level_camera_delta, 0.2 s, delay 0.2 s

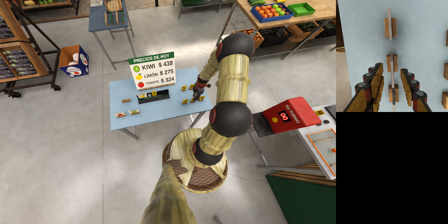R 252 920 520, 0 100 0, -21 0 98, 32. Camera 1013, 0 93 37, 100 0 0

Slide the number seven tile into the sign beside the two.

R500505501500500500468
